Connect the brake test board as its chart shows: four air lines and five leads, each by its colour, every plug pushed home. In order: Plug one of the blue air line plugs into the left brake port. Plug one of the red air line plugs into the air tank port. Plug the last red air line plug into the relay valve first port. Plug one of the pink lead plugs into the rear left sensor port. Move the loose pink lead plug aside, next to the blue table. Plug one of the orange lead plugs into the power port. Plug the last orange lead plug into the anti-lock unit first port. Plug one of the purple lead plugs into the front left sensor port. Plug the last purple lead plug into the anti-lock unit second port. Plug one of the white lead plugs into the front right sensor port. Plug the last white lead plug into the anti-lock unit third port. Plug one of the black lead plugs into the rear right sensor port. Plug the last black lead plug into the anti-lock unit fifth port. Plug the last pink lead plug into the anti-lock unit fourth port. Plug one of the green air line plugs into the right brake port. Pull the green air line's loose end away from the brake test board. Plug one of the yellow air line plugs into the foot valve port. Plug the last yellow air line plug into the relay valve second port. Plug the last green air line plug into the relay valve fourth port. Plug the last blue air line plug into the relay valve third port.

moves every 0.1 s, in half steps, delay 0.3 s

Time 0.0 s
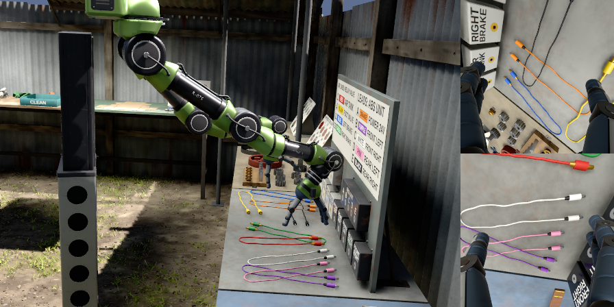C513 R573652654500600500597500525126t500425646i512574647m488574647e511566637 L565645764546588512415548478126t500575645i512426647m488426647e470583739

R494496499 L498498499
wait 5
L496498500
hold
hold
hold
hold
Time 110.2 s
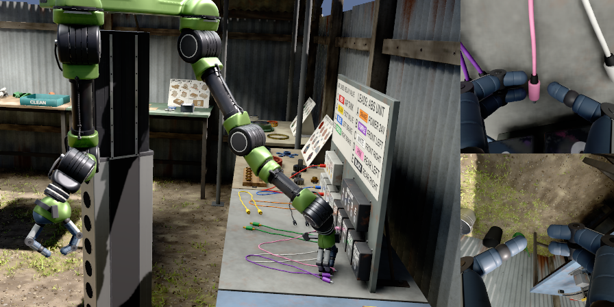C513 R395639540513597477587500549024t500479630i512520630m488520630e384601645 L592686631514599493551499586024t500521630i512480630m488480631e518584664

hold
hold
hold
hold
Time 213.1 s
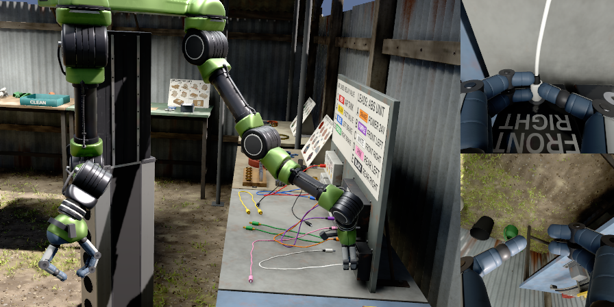C513 R414639513515596478583500555025t500479630i512520631m488520631e394601616 L603673612515599497514500599004t500509626i512489631m488488631e528581641

hold
L494498501
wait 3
Lt500485490m500516490
Lt500491494i500509494m500511493
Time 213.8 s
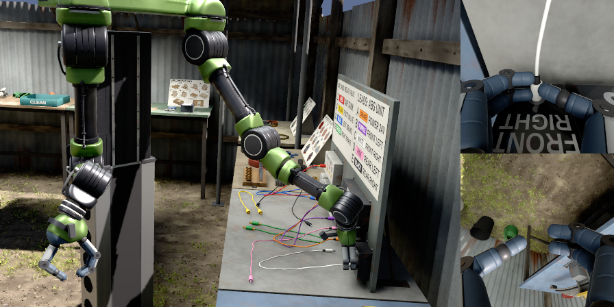C513 R414639513514596478583500555025t500479630i512520631m488520631e394601616 L603673612515599497514501599004t500509626i512489631m488488631e528581641

Lt500502500i500499498m500500497
Lt500511503i500492500m500492499
L496498502t500512503i500491500m500491499
Lt500511504i500492501m500491501
Lt500504501i500496500m500496500
Li500499500m500499500
L494496501
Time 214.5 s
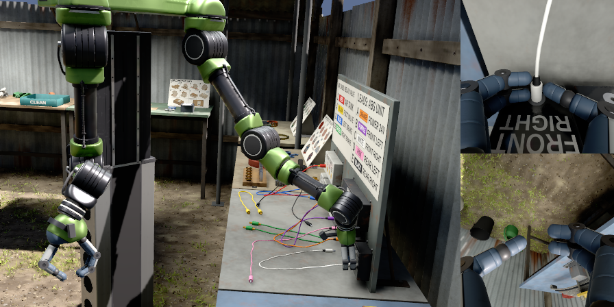C513 R413639513515596478583500555025t500479630i512520631m488520631e394601616 L602673612515599498514500599017t500518628i512483630m488483630e528581641

L479484503t500499500
L455472508498504499500
L424468516496518500500
L398472528493534500500
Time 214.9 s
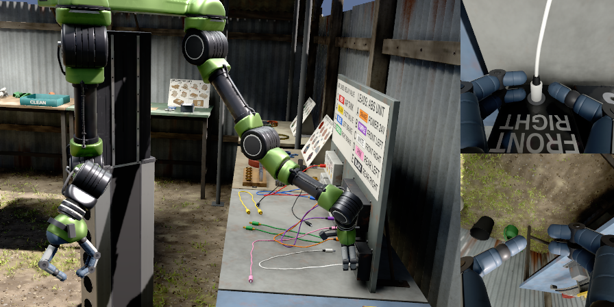C513 R413639513515596478583500555025t500479630i512520631m488520631e394601616 L602673612515599498514500599025t500522629i512480630m488479630e528581641

L377482539492548502500
L366490546491558504500
L360500552490562505500
L359506554489564507500
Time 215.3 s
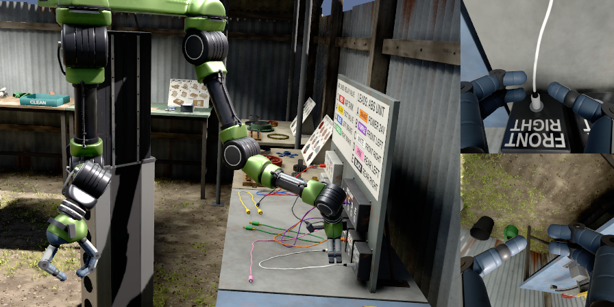C513 R413639513515596478583500555025t500479630i512520631m488520631e394601616 L590669614514599493525503597024t500521630i512480630m488479630e513593650

L358512555488566509500
L360516555488566509500
L364522552489564510500
L372528550492560509500
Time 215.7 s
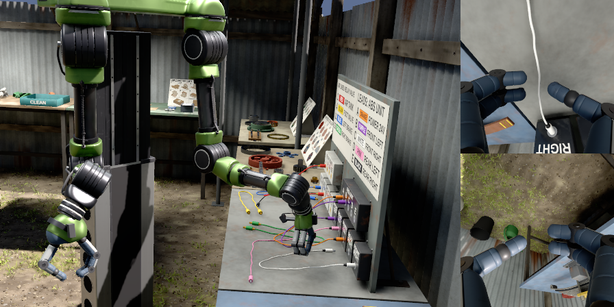C513 R413639513515596478583500555025t500479630i512520631m488520631e394601616 L566669623507598483558510581024t500521630i512480630m488479630e488602669

L398538540493548507500
L431546528497532505500
L463538515498516503500
L484524507
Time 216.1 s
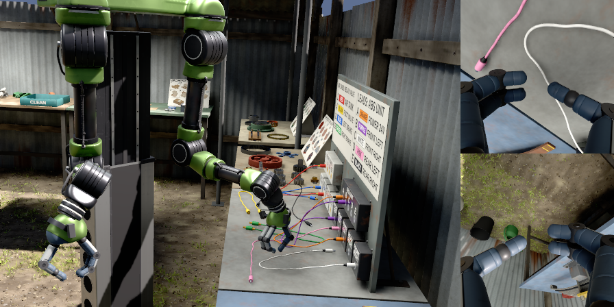C513 R413639513515596478583500555025t500479630i512520631m488520631e394601616 L543673631494597478582518554024t500521630i512480630m488479630e467602685

hold
hold
hold
hold
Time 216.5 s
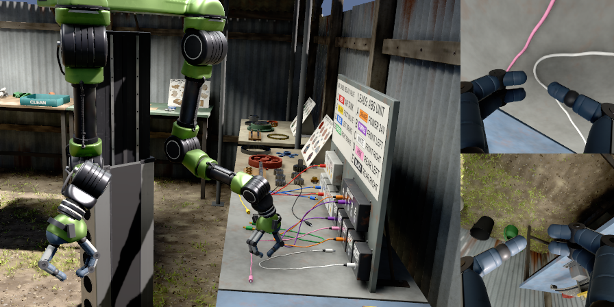C513 R413639513515596478583500555025t500479630i512520631m488520631e394601616 L537678634490597477587520545024t500521630i512480630m488479630e461600690

hold
hold
L502500501
L504500500
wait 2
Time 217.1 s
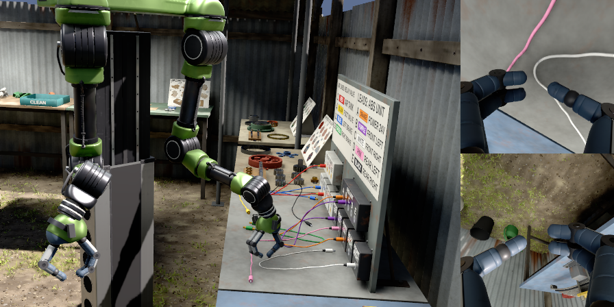C513 R413639513515596478583500555025t500479630i512520631m488520631e394601616 L536679634490597477587520545024t500521630i512480630m488479630e461600690

L499498502
hold
hold
L497514501
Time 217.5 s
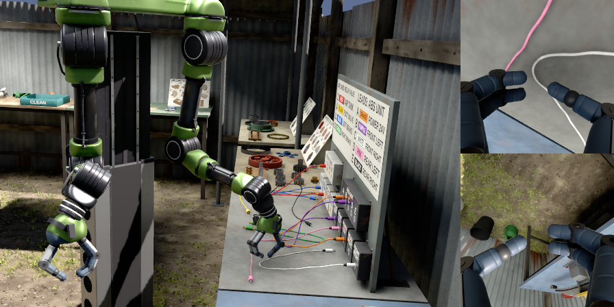C513 R413639513515596478583500555025t500479630i512520631m488520631e394601616 L537679634490597477587520545024t500521630i512480630m488479630e461600690

L497528501
L498538499497500501500
L496538500
L480526495
L460514489
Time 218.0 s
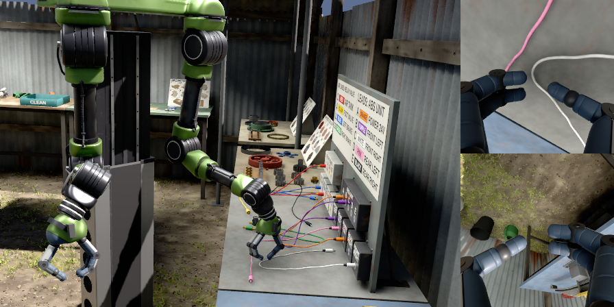C513 R413639513515596478583500555025t500479630i512520631m488520631e394601616 L537681634489597477587520545024t500521630i512480630m488479630e462600689

L438504483
L426502480
L419502478
L419502478
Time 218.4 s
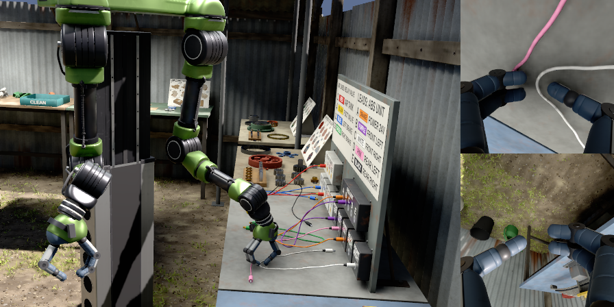C513 R413639513515596478583500555025t500479630i512520631m488520631e394601616 L533686632489597476587521545024t500521629i512480630m488479630e462600690

L416504481t500499500
L413506481
L417508486t500493498
L422506494t500488497
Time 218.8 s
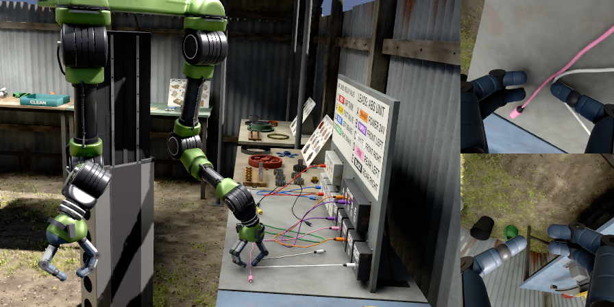C513 R414639513515596478583500555025t500479630i512520631m488520631e394601616 L521685628491597476587520544029t500526630i512480630m488479630e462599697

L451478491t500494499
L477450495t500497500
L494428499t500501500
L500418500t500503501
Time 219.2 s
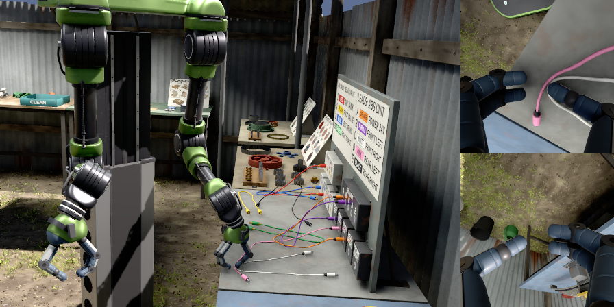C513 R413639513515596478583500555025t500479630i512520631m488520631e394601616 L509685625490597476587520545023t500520629i512480630m488479630e466598704

L500420500
L499428502
L499452502
hold
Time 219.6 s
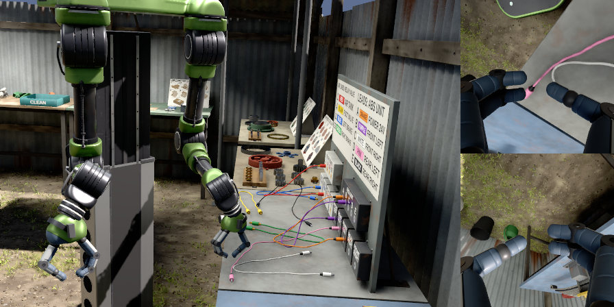C513 R413639513515596478583500555025t500479630i512520631m488520631e394601616 L507674625490597476587521545023t500520629i512480630m488479630e466596708

hold
L500498500
hold
hold
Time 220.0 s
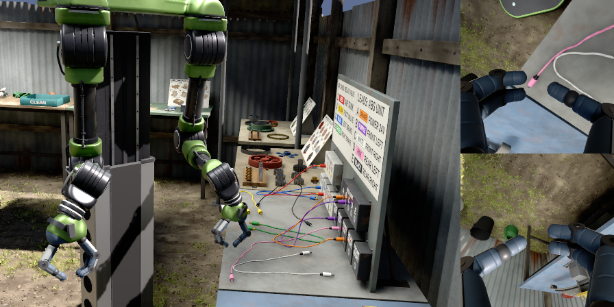C513 R413639513515596478583500555025t500479630i512520631m488520631e394601616 L507666625489597476587521545024t500521629i512480630m488479630e466596709

L524500499501490498500
L553502498502480497500
L593502494504466493500
L619504494507458493500
L638504489508450491500
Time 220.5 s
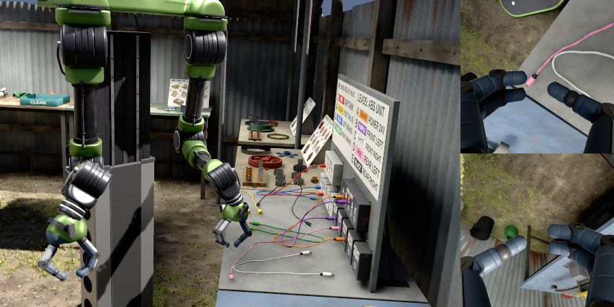C513 R413639513515596478583500555025t500479630i512520631m488520631e394601616 L509666624490597476586520547024t500521629i512480630m488479630e465596709

L647506490508446491500
L652504491510444492500
L651504492510444492500
L648504493510446492500
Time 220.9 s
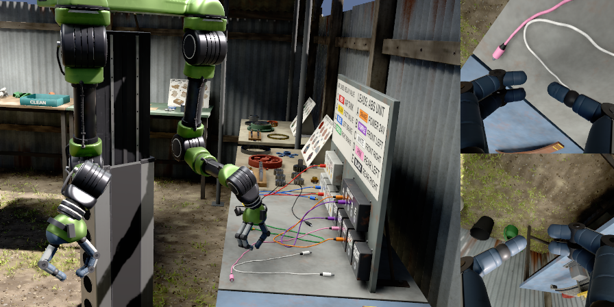C513 R413639513515596478583500555025t500479630i512520631m488520631e394601616 L529667623500598478572515567024t500521629i512480630m488479630e466600695

L643506492511448493500
L637508491510450495500
L630510491510452495500
L620516492509454496500
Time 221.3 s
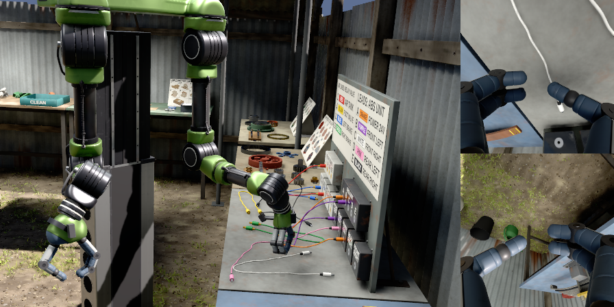C513 R413639513515596478583500555025t500479630i512520631m488520631e394601616 L555668621510598485547509588024t500521629i512480630m488479630e478603677

L607522494509460496500
L580530496506470499500
L552536499504482498500
L525528501
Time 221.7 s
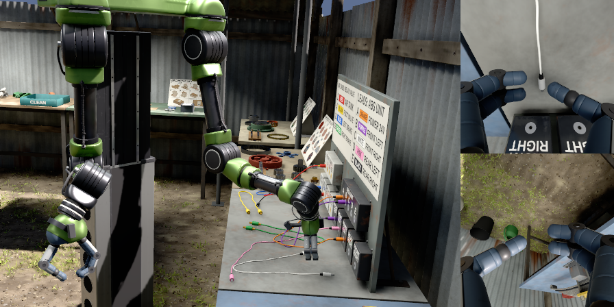C513 R413639513515596478583500555025t500479630i512520631m488520631e394601616 L578671619515599494521502598024t500521629i512480630m488479630e497600661

L509514501501496498500
hold
L497500501500500500500
hold
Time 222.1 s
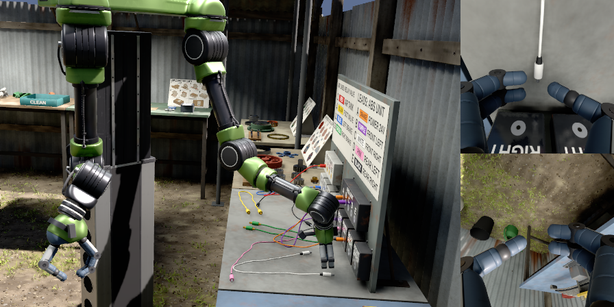C513 R414639513515596478583500555025t500479630i512520631m488520631e394601616 L587676619516599499510500600024t500521629i512480630m488479630e510594652

hold
hold
L496520502500502500500
L494540506500504500500
L494554506
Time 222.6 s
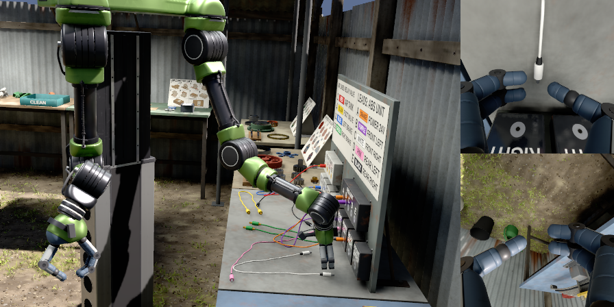C513 R413639513515596478583500555025t500479630i512520631m488520631e394601616 L587677619516599499510500600024t500521629i512480630m488479630e511594652

L495554504500504500500
L496536502
L499518502
hold
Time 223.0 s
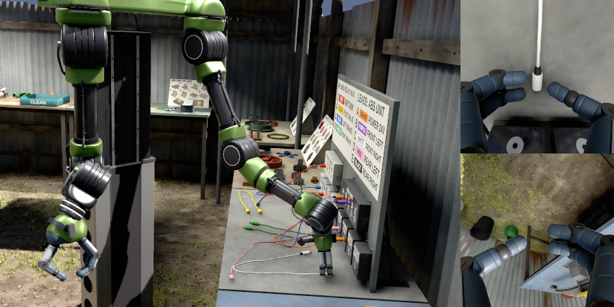C513 R413639513515596478583500555025t500479630i512520631m488520631e394601616 L586683620516599499511500599024t500521629i512480630m488479630e512593651

hold
hold
Li500500501
Lt500495500i500504500m500505500
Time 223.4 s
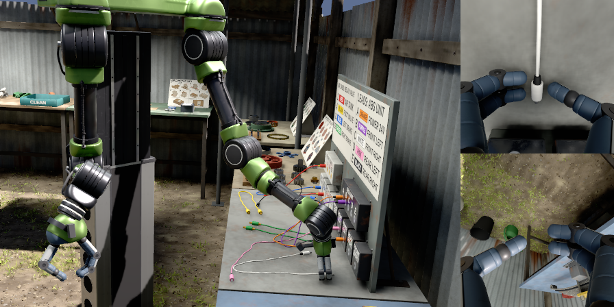C513 R413639513515596478583500555025t500479630i512520631m488520631e394601616 L586687620516599499512500599024t500521629i512480630m488479630e514592649

hold
Li500504500
Lt500496501i500504501m500505501
Lt500496501i500504501
Lt500496500i500504500m500505500
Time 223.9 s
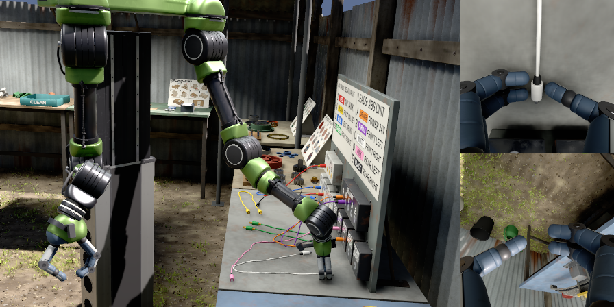C513 R413639513515596478583500555025t500479630i512520631m488520631e394601616 L586687620516599499512500599017t500517629i512483630m488483630e514592649

Lt500495500i500505500m500506499
Lt500499500i500500501m500501499
Lt500493496i500505498m500506497
Lt500486490i500510494m500511493
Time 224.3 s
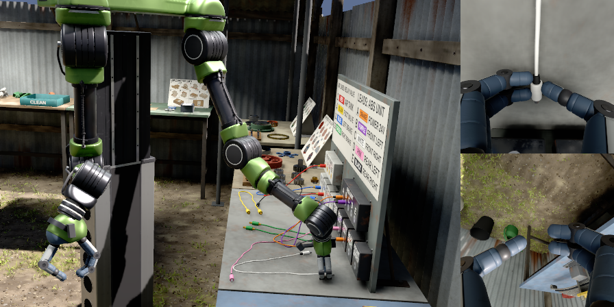C513 R413639513515596478583500555025t500479630i512520631m488520631e394601616 L586687620516599499512500599009t500513629i512487630m488487631e514592649

Lt500482485i500514491m500515490
Lt500483487m500515491
L497484501
L498456499t500485490
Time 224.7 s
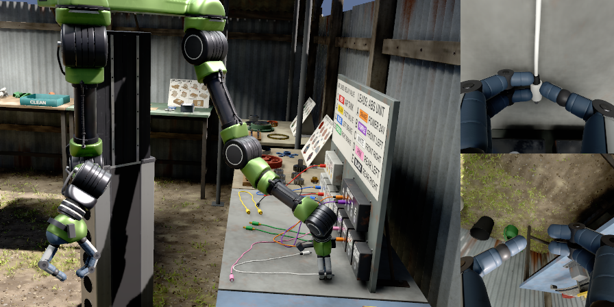C513 R413639513515596478583500555025t500479630i512520631m488520631e394601616 L586687619516599498512500599006t500511628i512488630m488488631e514592649

L505432484
L513420463498502499500
L531434453497504501500
L548462464
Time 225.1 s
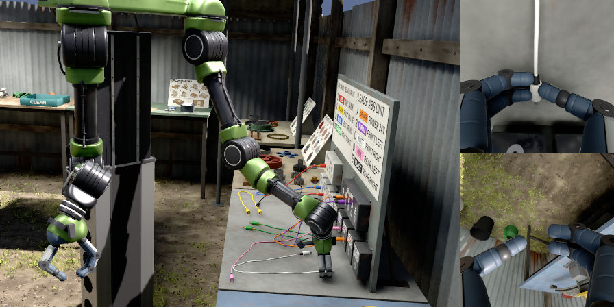C513 R413639513515596478583500555025t500479630i512520631m488520631e394601616 L586683619516599499512500599004t500509626i512488629m488488631e513592650

L549486481
L532498494
hold
hold
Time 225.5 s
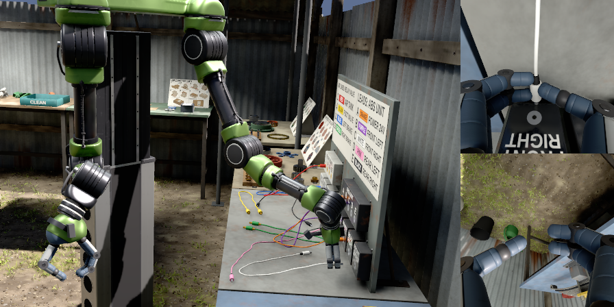C513 R413639513515596478583500555025t500479630i512520631m488520631e394601616 L592673613516599497514501599004t500509626i512488629m488488631e515591648

hold
hold
hold
hold
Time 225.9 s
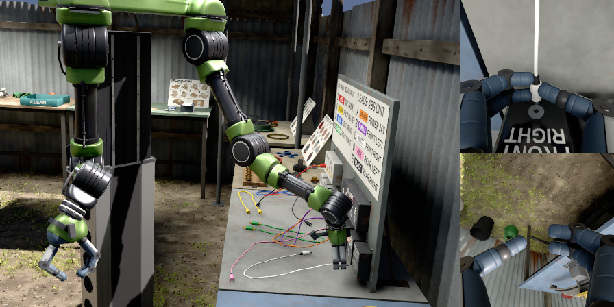C513 R414639513515596478583500555025t500479630i512520631m488520631e394601616 L595673612515599497514501599004t500509626i512488629m488488631e519588645

L510500499502500501500
L517502499503502502500
L522500499
L522498499
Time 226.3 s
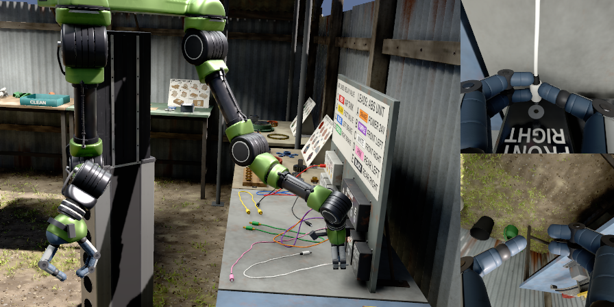C513 R413639513515596478583500555025t500479630i512520631m488520631e394601616 L595674612515599497514501599004t500509626i512488629m488488631e519588645

L519498500
L519496500
L518498502
L518496502
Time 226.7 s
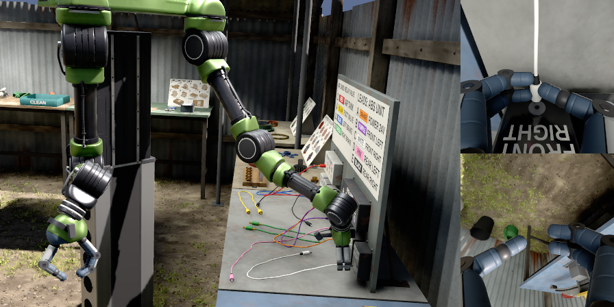C513 R413639513515596478583500555025t500479630i512520631m488520631e394601616 L599674612514599499515499599004t500509626i512488629m488488631e524584643

L519496500
L523496500
L526496500
L529496499
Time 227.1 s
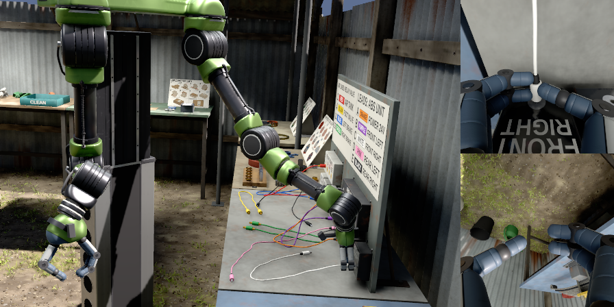C513 R413639513515596478583500555025t500479630i512520631m488520631e394601616 L601674612514599499515499599004t500509626i512488630m488488630e528581641

L523496500
L519494500
L519496500
L517502499
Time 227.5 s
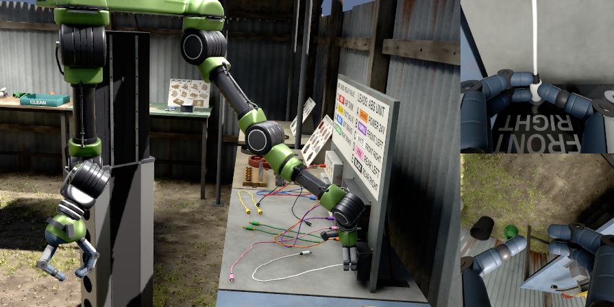C513 R413639513515596478583500555025t500479630i512520631m488520631e394601616 L603674612514599499515499599004t500509625i512488630m488488630e532577638

L511502497
L506500499
L500500500
L496500500
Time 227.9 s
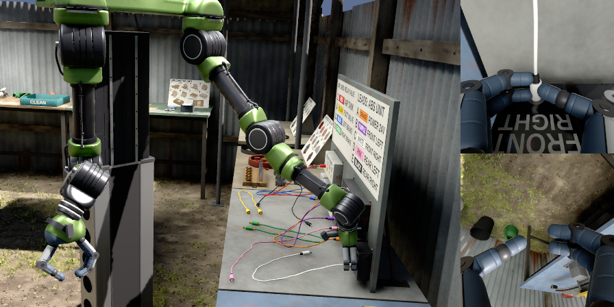C513 R413639513515596478583500555025t500479630i512520631m488520631e394601616 L603674612514599499515499599004t500509625i512488630m488488630e533576638

hold
hold
L497498501
hold
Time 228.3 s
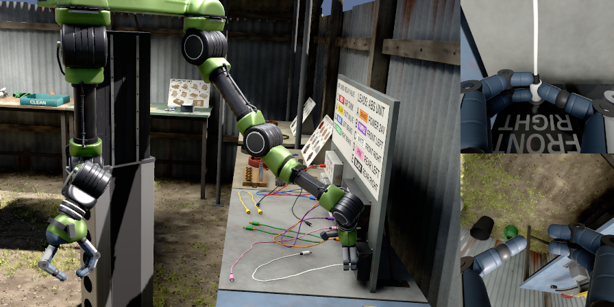C513 R414639513515596478583500555025t500479630i512520631m488520631e394601616 L603674612515599499515499599004t500509625i512488630m488488630e530579639

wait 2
Lt500488492i500512493m500513492
Lt500497498i500505497m500505496
Lt500508503i500496500m500496499
L497500501t500512504i500492501m500492500
Lt500512504i500491501m500491501
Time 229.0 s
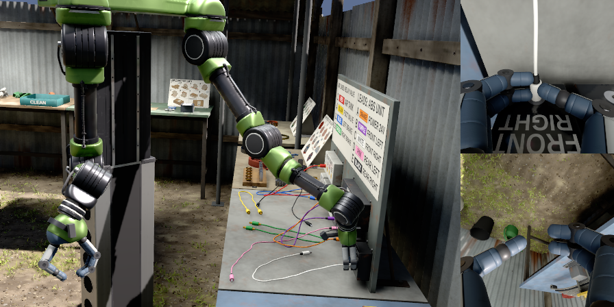C513 R413639513515596478583500555025t500479630i512520631m488520631e394601616 L603674612514599498515499599004t500509626i512488630m488488631e529580640

Li500494500m500494501
Lt500503500i500498500
Lt500499500
L487490506t500499500
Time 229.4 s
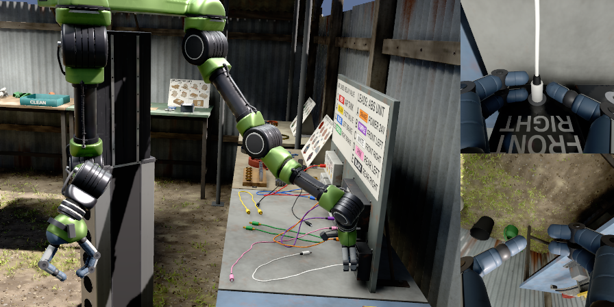C513 R413639513515596478583500555025t500479630i512520631m488520631e394601616 L603674611514599498515499599023t500521629i512480631m488481630e529579640

L468474511
L445464532500494500500
L428464563500484500500m500501500
L421474597500474500500
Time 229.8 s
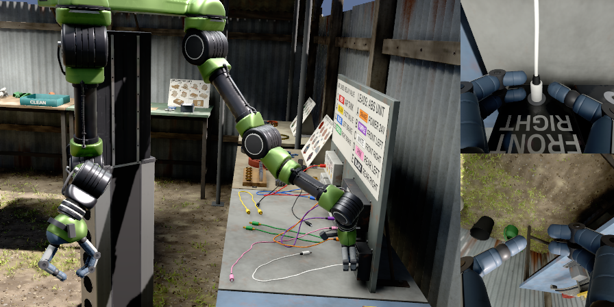C513 R413639513515596478583500555025t500479630i512520631m488520631e394601616 L602673612514599499515499599025t500521630i512480631m488480631e529580640

L423488620498468499500
L428498632498466499500
L434508638500464500500
L438516634500466500500
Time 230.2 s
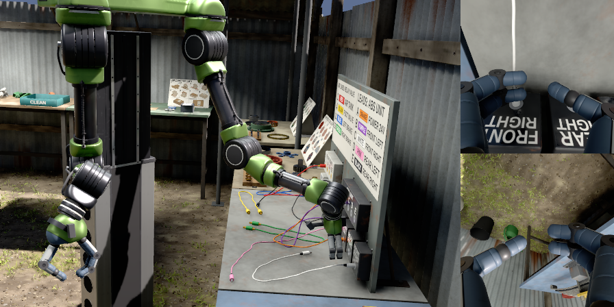C513 R413639513515596478583500555025t500479630i512520631m488520631e394601616 L591668623515599500505500600024t500521630i512480631m488480630e514592651

L444524625501468498500
L454532601501474498500
L466544571503482499500
L479542541502490501500
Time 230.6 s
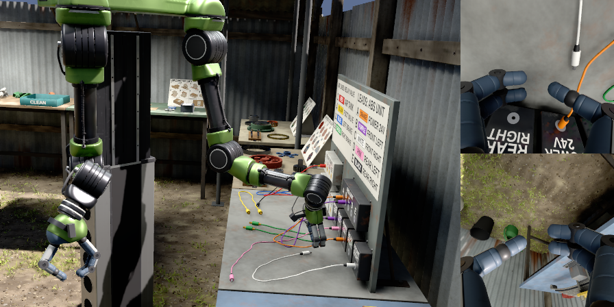C513 R413639513515596478583500555025t500479630i512520631m488520631e394601616 L580669645515599502485501599024t500521630i512480631m488480630e500600665

hold
L496512507500498500500
hold
hold
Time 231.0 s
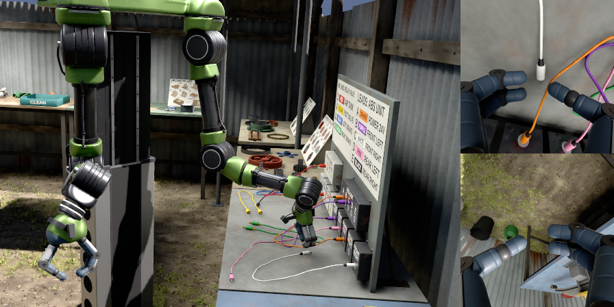C513 R413639513515596478583500555025t500479630i512520631m488520631e394601616 L575676657515599504475500597024t500521630i512480631m488480630e493601670

hold
L498516503501498498500
L500536504501496498500
L500552504
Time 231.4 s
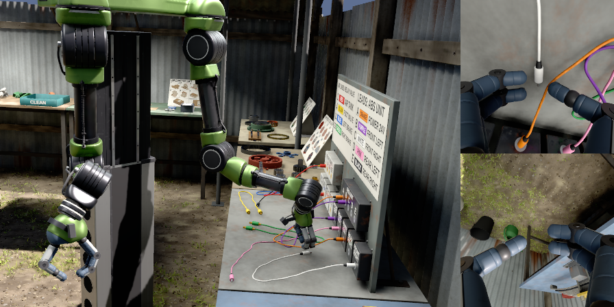C513 R413639513515596478583500555025t500479630i512520631m488520631e394601616 L575677658515599504474500597024t500521630i512480631m488480630e493601670

L500552504
L501536503
hold
hold
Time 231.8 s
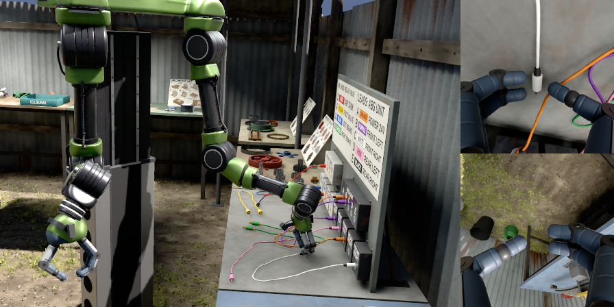C513 R413639513515596478583500555025t500479630i512520631m488520631e394601616 L575683658515599505473500596024t500521630i512480631m488480630e495601670

hold
hold
hold
Lt500495500i500505500m500505500
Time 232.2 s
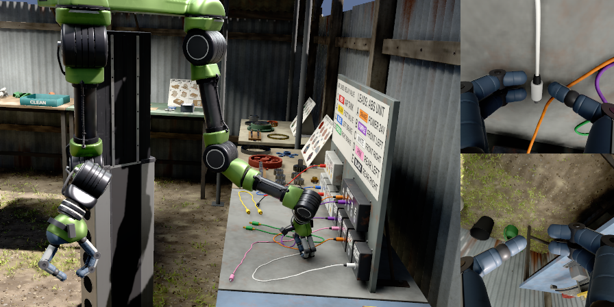C513 R413639513515596478583500555025t500479630i512520631m488520631e394601616 L575686658516599505473500596024t500521630i512480630m488480630e496601669

hold
Lt500495500i500505500m500505500
Lt500495500i500505500m500505500
Lt500495500i500505500m500505500
Lt500495500i500505500m500505500
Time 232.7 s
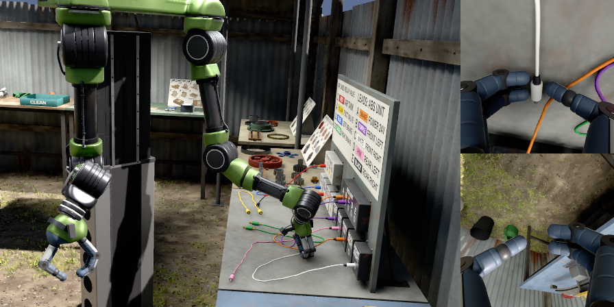C513 R413639513515596478583500555025t500479630i512520631m488520631e394601616 L575686658515599505473500596016t500517629i512484630m488484631e496601669

Lt500501500i500505500m500500499
Lt500496497i500503498m500504498
Lt500488492i500508495m500509495
Lt500481487i500513492m500515492
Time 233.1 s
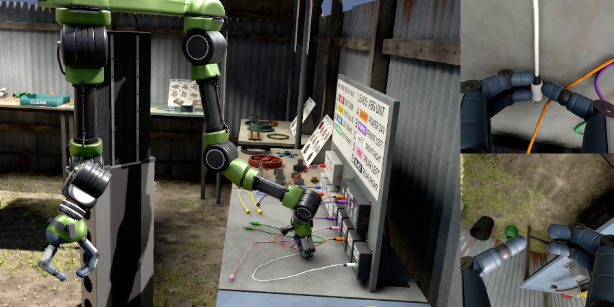C513 R413639513515596478583500555025t500479630i512520631m488520631e394601616 L575686658516599505473500596008t500513630i512488631m488488631e496601669

L497484501t500481486i500514492m500515491
L494458501t500483488
L487420499500506500500
L474388493500518500500
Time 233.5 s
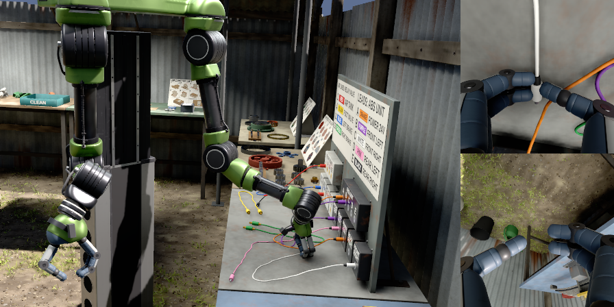C513 R413639513515596478583500555025t500479630i512520631m488520631e394601616 L575687658515599505473500596005t500511627i512489630m488488631e496601669

L465364488500528500500
L466352486500532500500
L495356492500534500500
L546372502500534500500
